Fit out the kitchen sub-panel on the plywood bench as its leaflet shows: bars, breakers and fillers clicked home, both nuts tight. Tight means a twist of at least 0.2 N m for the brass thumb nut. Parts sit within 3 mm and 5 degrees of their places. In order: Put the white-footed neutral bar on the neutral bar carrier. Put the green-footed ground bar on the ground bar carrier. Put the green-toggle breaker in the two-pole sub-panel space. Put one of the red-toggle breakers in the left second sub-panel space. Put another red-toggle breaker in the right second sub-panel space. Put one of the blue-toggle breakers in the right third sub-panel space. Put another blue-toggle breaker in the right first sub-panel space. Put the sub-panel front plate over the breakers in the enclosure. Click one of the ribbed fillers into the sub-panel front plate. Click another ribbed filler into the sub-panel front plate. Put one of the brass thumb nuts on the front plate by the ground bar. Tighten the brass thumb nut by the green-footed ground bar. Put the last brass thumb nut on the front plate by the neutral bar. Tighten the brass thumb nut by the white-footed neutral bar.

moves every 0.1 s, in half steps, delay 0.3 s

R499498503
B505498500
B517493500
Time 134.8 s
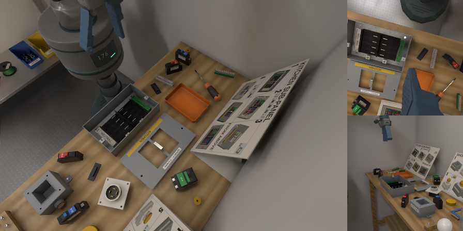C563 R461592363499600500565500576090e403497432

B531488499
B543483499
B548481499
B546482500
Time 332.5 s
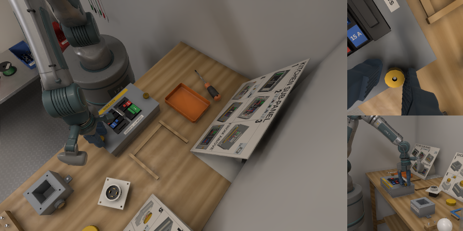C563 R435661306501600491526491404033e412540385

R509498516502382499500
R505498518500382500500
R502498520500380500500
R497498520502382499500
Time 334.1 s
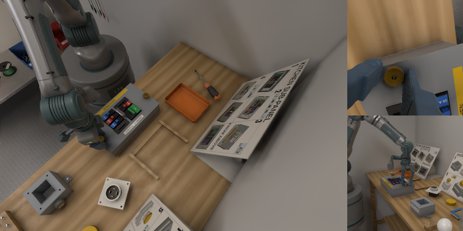C563 R432661313495599510455489588033e414542381

hold
hold
R501498506500526500500
R504498507498554501500
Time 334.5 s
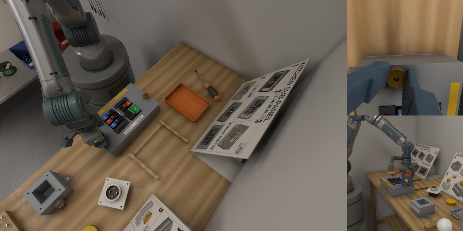C563 R432661312494599509445489583023e414542381

R508498507498580501500
R511498508500600500500
R512498505499610498500
R513498502499612498500
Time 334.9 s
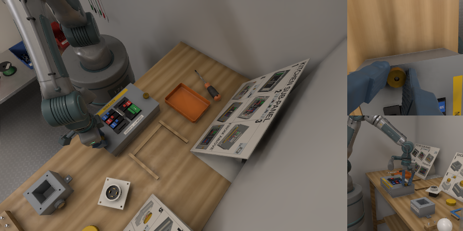C563 R433661313495599510467489594023e414542381

R512498500499612498500
R511498499499612498500
R510498497499612498500
R507498496499612498500
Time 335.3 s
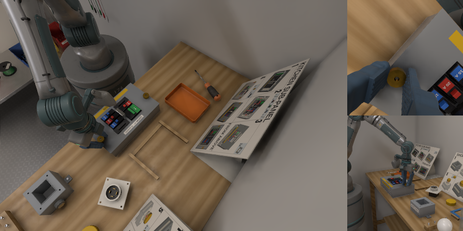C563 R435661312503599510543490590023e413542381

R505498493499610498500
R503498494500610500500
R501496493500604500500
R500496496499592498500
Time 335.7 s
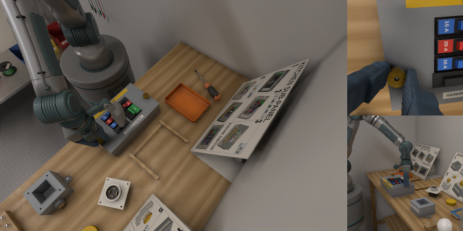C563 R437661311509600504594490532023e412541383

R498496497497576499500
R499496498497562499500
R499496498500556500500
R497496499500554500500
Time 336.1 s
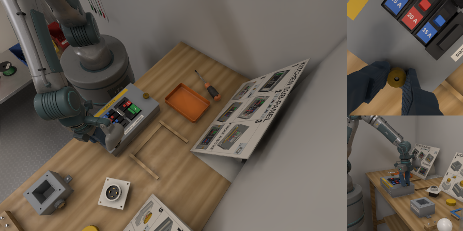C563 R437661308509600497593491463023e411540385

R497496499499554498500
R497496499499554498500
R497496499497554499500
R497496502497554499500
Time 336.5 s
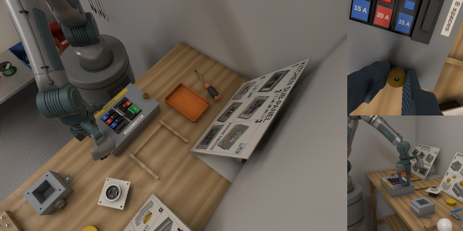C563 R436661307506600493571491430023e412540385

R497496502499554498500
R497498502499552498500
R502498503500486500500
hold
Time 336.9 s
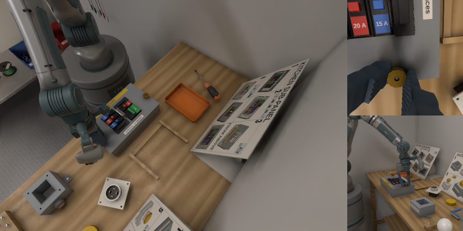C563 R435661307503600491540490409023e412540386

hold
hold
hold
R497498502500514500500
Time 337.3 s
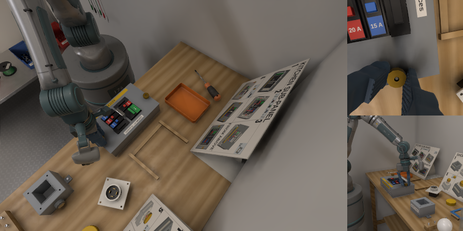C563 R435661307503600491542490410023e412540386

R497498502500528500500
R497498502498524501500
hold
hold
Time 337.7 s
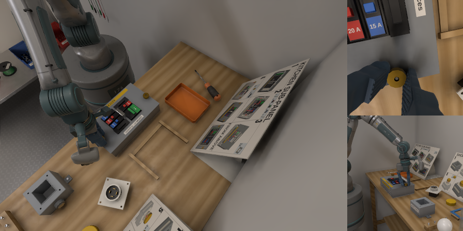C563 R435661307503600491536491407023e412540386

hold
R499498503499502498511
hold
hold
hold
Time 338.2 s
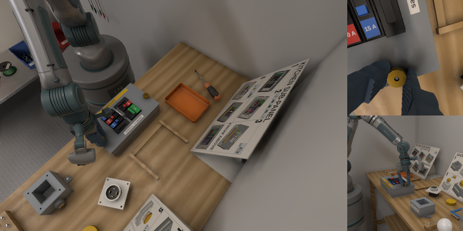C563 R435661307502600490530490405023e412540386

hold
hold
R500492504
R500484504
R500464504
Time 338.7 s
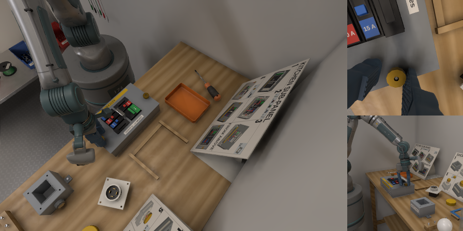C563 R435661306502599490529490405034e412540386

R501444506500498500500
R509426516500488500500
R520420532501476502540
R537422555504458503540
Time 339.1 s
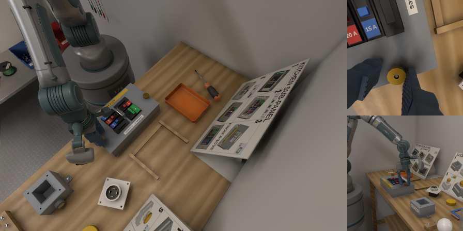C563 R435657307502600490529490405034e411538390

R550428573505442502540
R558436589506428503540
R563442598505422504525
R565448601506418506500
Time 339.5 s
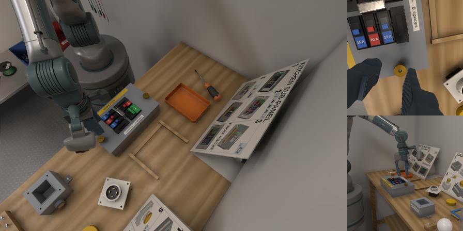C563 R439643313503600492545491411040e410535399

R563450600506420506500
R557454590506428506500
R547460577505440504500
R535472554505456502500
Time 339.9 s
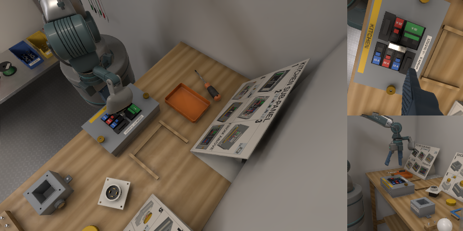C563 R453630334502600497589497454088e407532415

R521482534504472500500
R509490516
R502496508502496499500
hold
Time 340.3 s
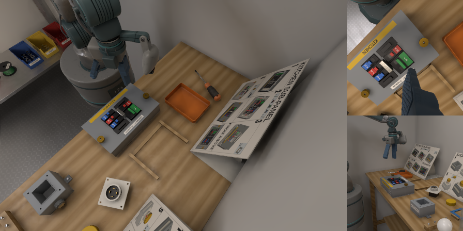C563 R462622348499600499600501491088e405532420

hold
hold
hold
R498498501
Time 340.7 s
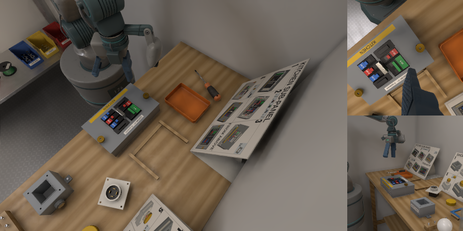C563 R463622350499600500600501495088e405532420

R497498499
hold
hold
hold
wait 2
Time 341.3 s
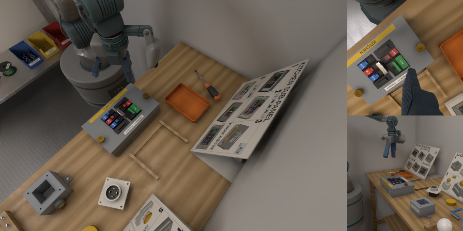C563 R462622349499600500600501495088e405532420

hold
hold
hold
hold
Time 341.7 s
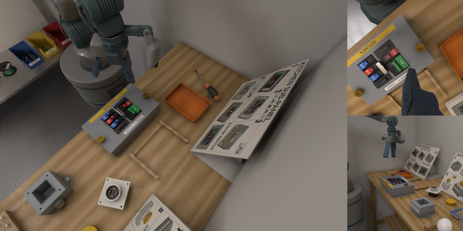C563 R462622349499600500600501495088e405532420

hold
hold
